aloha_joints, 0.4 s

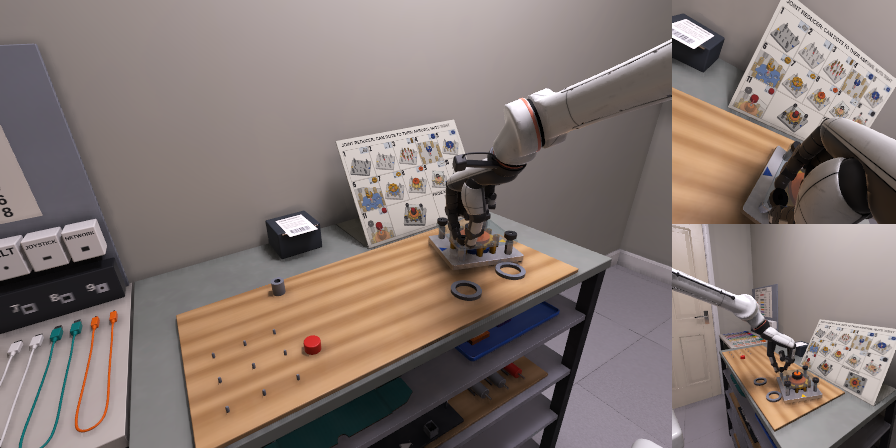R joints 27 -4 117 -11 34 -4, 551 -227 890, 0 1 -100, 87 -49 0, 8, tips 16 46 177, 25 87 178, 9 63 99, -14 58 88, -31 57 80. Torso joints 332. Base. Camera 187 414 1257, 71 -56 -42, -65 -76 -8
[0.466, -0.072, 2.051, -0.192, 0.601, -0.074, 0.06, 0.016, 0.046, 0.177, 0.025, 0.087, 0.178, 0.009, 0.063, 0.099, -0.014, 0.058, 0.088, -0.031, 0.057, 0.080, 0.332, 0.000, 0.000, 0.000]

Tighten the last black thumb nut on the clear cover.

[0.466, -0.072, 2.050, -0.194, 0.603, -0.073, 0.10, 0.023, 0.042, 0.176, 0.021, 0.092, 0.177, 0.009, 0.063, 0.099, -0.014, 0.058, 0.088, -0.030, 0.057, 0.080, 0.332, 0.000, 0.000, 0.000]
